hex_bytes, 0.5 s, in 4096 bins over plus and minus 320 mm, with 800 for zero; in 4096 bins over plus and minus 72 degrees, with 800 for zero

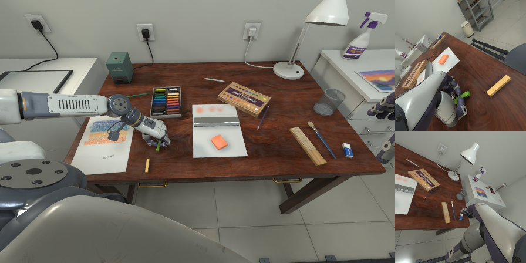R 337 245 196, 0 100 0, 47 0 88, 96, tips 15 -12 123, 21 106 124, 4 106 125, -13 107 122, -28 104 102. L -151 571 385, 4 100 0, -100 4 9, 0, tips 18 -35 105, 19 -56 107, 6 -44 72, -10 -40 64, -21 -39 58. Base. Camera 1325, 0 78 63, 100 0 0

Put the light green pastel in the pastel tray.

8008008008008008000008008008008008008008008008008008008008008008005F08696D87EF7FD525FFF7FC7F18007FC8078008017FF7E48017FA7EB7FC7FB7E6800800800
